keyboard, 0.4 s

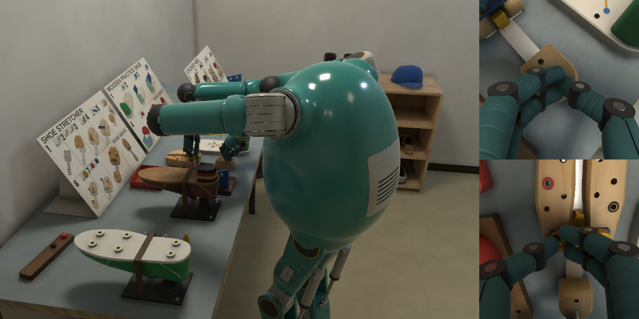R -182 777 1475, 0 100 0, 25 0 97, 1, tips 0 -8 142, 12 8 145, -12 12 145. L -41 773 1453, -29 82 49, 86 0 50, 0, tips 0 6 145, 12 -3 146, -12 -2 145. Base. Camera 834, 0 48 88, 100 0 0

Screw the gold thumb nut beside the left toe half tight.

R> d1 z17 thumb 0 -34 16 index 0 30 11 middle 0 30 11
